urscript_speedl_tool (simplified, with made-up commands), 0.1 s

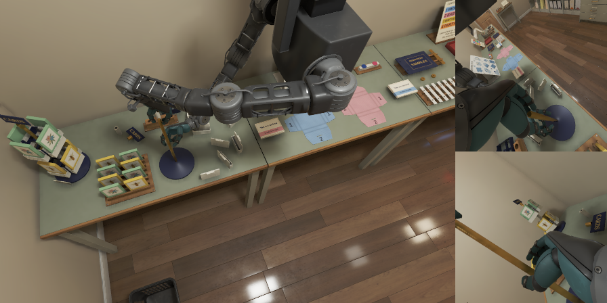R -292 1117 642, -19 -3 -98, -98 0 19, 32, tips 15 23 124, 24 71 125, 6 70 125, -10 40 66. L -295 913 633, -28 96 -7, -94 -28 -20, 23, tips 15 -28 124, 24 -67 126, 6 -67 125, -10 -40 65. Base. Camera 1311, -1 88 47, 100 1 0

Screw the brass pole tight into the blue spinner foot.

right: speedl(in_tool([0.000, 0.000, 0.000, 0.00, 0.00, 0.00]), a=5)
right: rq_move(170)
right: set_thumb([0.000, 0.000, 0.000])
right: set_index([0.000, 0.000, 0.000])
right: set_middle([0.000, 0.000, 0.000])
right: set_ring([0.000, 0.000, 0.000])
left: speedl(in_tool([0.005, 0.009, 0.007, 0.03, 0.65, -1.95]), a=5)
left: rq_move(195)
left: set_thumb([0.000, 0.010, 0.000])
left: set_index([0.000, 0.000, 0.000])
left: set_middle([0.000, 0.000, 0.000])
left: set_ring([0.000, 0.001, 0.013])
set_base([0.000, 0.000, 0.00])
